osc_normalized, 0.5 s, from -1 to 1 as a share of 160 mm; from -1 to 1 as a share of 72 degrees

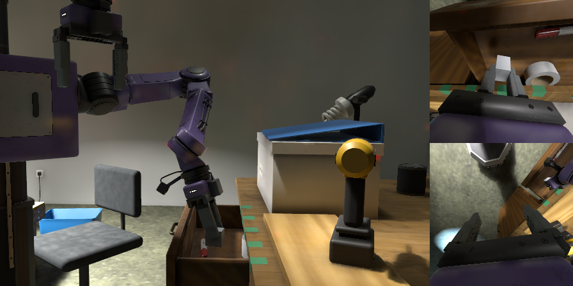R 418 67 1147, 0 0 -100, 0 100 0, 94. L 442 349 818, 29 17 -94, -49 87 0, 27. Camera 1048 -234 1100, -72 69 -9, 69 72 1

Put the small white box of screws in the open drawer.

[0.000, 0.000, 0.000, 0.000, 0.000, 0.000, -1.00, 0.001, -0.002, -0.398, -0.002, -0.003, 0.001, 0.51]
